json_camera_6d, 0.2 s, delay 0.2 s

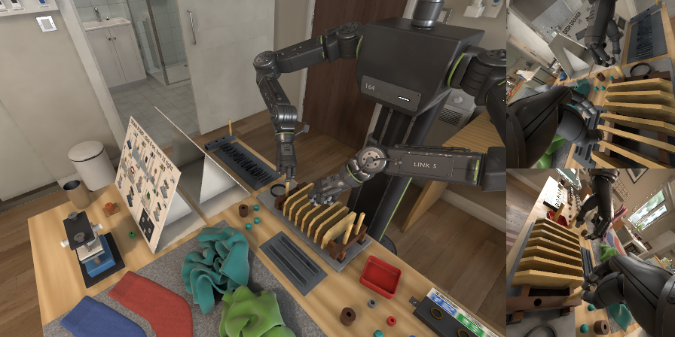R 118 28 872, 0 80 60, 6 60 -80, 3, tips 13 31 104, 20 44 105, 5 49 105, -8 36 47, -17 33 46. L 206 98 771, 2 77 64, 99 6 -10, 28, tips 13 -19 105, 20 -59 106, 6 -60 105, -9 -34 55, -18 -32 50. Base. Camera 734, -2 -76 -65
{"right": {"position": [0.118, 0.028, 0.872], "rotation": [0.998, -0.039, 0.048, 0.062, 0.599, -0.798], "gripper": 0.003, "thumb": [0.013, 0.031, 0.104], "index": [0.020, 0.044, 0.105], "middle": [0.005, 0.049, 0.105], "ring": [-0.008, 0.036, 0.047], "little": [-0.017, 0.033, 0.046]}, "left": {"position": [0.206, 0.098, 0.771], "rotation": [0.112, -0.640, 0.760, 0.994, 0.056, -0.099], "gripper": 0.028, "thumb": [0.013, -0.019, 0.105], "index": [0.020, -0.059, 0.106], "middle": [0.006, -0.060, 0.105], "ring": [-0.009, -0.034, 0.055], "little": [-0.018, -0.032, 0.050]}, "base": [0.000, 0.000, 0.000]}

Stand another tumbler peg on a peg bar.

{"right": {"position": [0.118, 0.031, 0.874], "rotation": [0.998, -0.030, 0.052, 0.060, 0.603, -0.796], "gripper": 0.000, "thumb": [0.013, 0.043, 0.100], "index": [0.019, 0.040, 0.103], "middle": [0.005, 0.042, 0.102], "ring": [-0.009, 0.036, 0.046], "little": [-0.017, 0.033, 0.046]}, "left": {"position": [0.206, 0.097, 0.770], "rotation": [0.111, -0.640, 0.761, 0.994, 0.057, -0.097], "gripper": 0.028, "thumb": [0.013, -0.019, 0.105], "index": [0.020, -0.059, 0.106], "middle": [0.006, -0.059, 0.105], "ring": [-0.009, -0.034, 0.054], "little": [-0.018, -0.032, 0.050]}, "base": [0.000, 0.000, 0.000]}
